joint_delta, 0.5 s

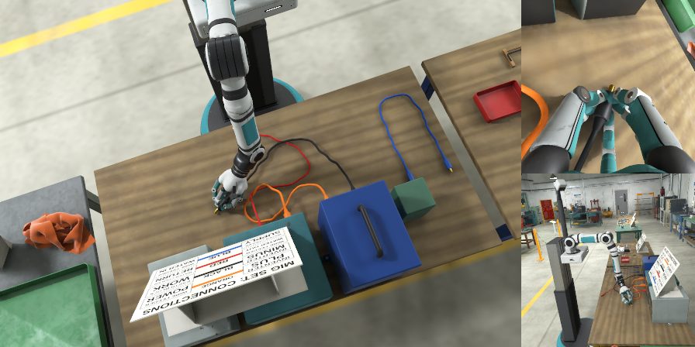R joints 9 79 94 57 -44 101, 588 -233 27, 36 -65 -67, -93 -28 -23, 19, tips 0 -14 146, 11 -3 144, 8 12 146, -13 20 146, -23 -9 146. Torso joints 916. Base. Camera 1053 -79 1490, -34 1 -94, 30 95 -10

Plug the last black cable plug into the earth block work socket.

R500465532501501498485t500510494i494501497m491488491r506488493l512506493 B500500500
